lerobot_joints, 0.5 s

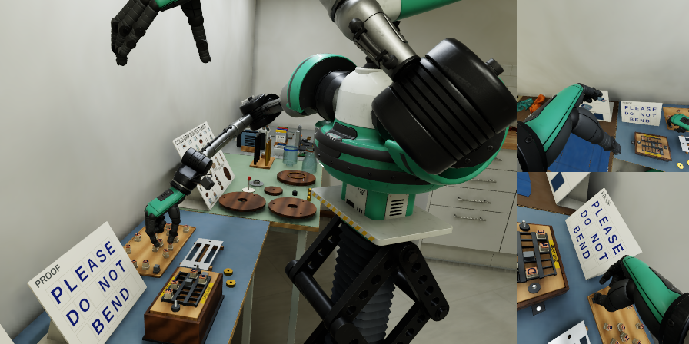R joints 32 70 -58 118 37 -46 46, 425 -235 123, -2 3 -100, 97 22 -1, 10, tips 15 29 124, 15 64 126, 6 43 74, -10 40 66, -21 38 59. L joints 102 43 -56 105 83 -95 68, 453 84 596, 0 -35 -94, -100 0 0, 96, tips 15 12 123, 21 -106 124, 4 -106 125, -13 -107 122, -28 -104 102. Torso joints 348. Base. Camera 524 677 611, -34 -89 -31, -94 34 6
{"right_j1.pos": 31.8, "right_j2.pos": 70.4, "right_j3.pos": -58.4, "right_j4.pos": 118.3, "right_j5.pos": 36.8, "right_j6.pos": -46.1, "right_j7.pos": 46.3, "right_grip.pos": 10, "right_thumb_x.pos": 14.8, "right_thumb_y.pos": 29.3, "right_thumb_z.pos": 124.3, "right_index_x.pos": 15.0, "right_index_y.pos": 64.4, "right_index_z.pos": 125.7, "right_middle_x.pos": 6.3, "right_middle_y.pos": 43.5, "right_middle_z.pos": 74.1, "right_ring_x.pos": -10.2, "right_ring_y.pos": 40.3, "right_ring_z.pos": 66.0, "right_little_x.pos": -21.4, "right_little_y.pos": 38.5, "right_little_z.pos": 59.2, "left_j1.pos": 102.4, "left_j2.pos": 42.8, "left_j3.pos": -55.8, "left_j4.pos": 105.3, "left_j5.pos": 82.8, "left_j6.pos": -94.9, "left_j7.pos": 68.0, "left_grip.pos": 100, "left_thumb_x.pos": 15.1, "left_thumb_y.pos": 12.0, "left_thumb_z.pos": 123.1, "left_index_x.pos": 21.1, "left_index_y.pos": -105.7, "left_index_z.pos": 124.2, "left_middle_x.pos": 4.0, "left_middle_y.pos": -106.2, "left_middle_z.pos": 125.3, "left_ring_x.pos": -12.5, "left_ring_y.pos": -106.9, "left_ring_z.pos": 121.5, "left_little_x.pos": -28.1, "left_little_y.pos": -104.4, "left_little_z.pos": 102.2, "t1.pos": 347.8, "forward.pos": 0.0, "left.pos": 0.0, "turn_left.pos": 0.0}

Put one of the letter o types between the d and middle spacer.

{"right_j1.pos": 35.4, "right_j2.pos": 75.8, "right_j3.pos": -63.5, "right_j4.pos": 99.5, "right_j5.pos": 91.4, "right_j6.pos": -29.1, "right_j7.pos": -27.8, "right_grip.pos": 10, "right_thumb_x.pos": 15.0, "right_thumb_y.pos": 30.1, "right_thumb_z.pos": 124.4, "right_index_x.pos": 14.8, "right_index_y.pos": 64.1, "right_index_z.pos": 125.7, "right_middle_x.pos": 6.2, "right_middle_y.pos": 42.8, "right_middle_z.pos": 73.6, "right_ring_x.pos": -10.3, "right_ring_y.pos": 40.2, "right_ring_z.pos": 65.8, "right_little_x.pos": -20.9, "right_little_y.pos": 38.6, "right_little_z.pos": 59.1, "left_j1.pos": 102.4, "left_j2.pos": 42.8, "left_j3.pos": -55.8, "left_j4.pos": 105.2, "left_j5.pos": 82.8, "left_j6.pos": -94.9, "left_j7.pos": 68.0, "left_grip.pos": 100, "left_thumb_x.pos": 15.1, "left_thumb_y.pos": 12.0, "left_thumb_z.pos": 123.1, "left_index_x.pos": 21.1, "left_index_y.pos": -105.7, "left_index_z.pos": 124.2, "left_middle_x.pos": 4.0, "left_middle_y.pos": -106.2, "left_middle_z.pos": 125.3, "left_ring_x.pos": -12.5, "left_ring_y.pos": -106.9, "left_ring_z.pos": 121.5, "left_little_x.pos": -28.1, "left_little_y.pos": -104.4, "left_little_z.pos": 102.2, "t1.pos": 347.7, "forward.pos": 0.1, "left.pos": -0.1, "turn_left.pos": 0.0}
